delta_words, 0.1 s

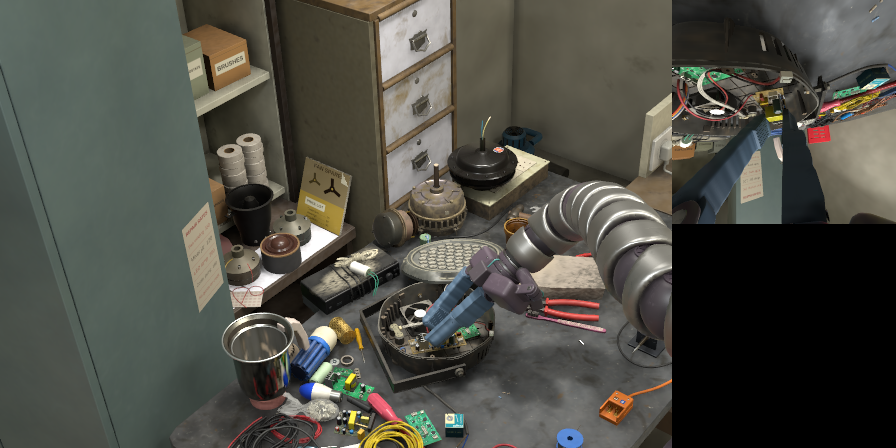R 87 1226 1336, -73 67 -16, 19 -2 -98, 24. Camera 1296, -5 58 81, 100 8 0

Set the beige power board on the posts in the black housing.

R down 19 tipaway 0 close 10
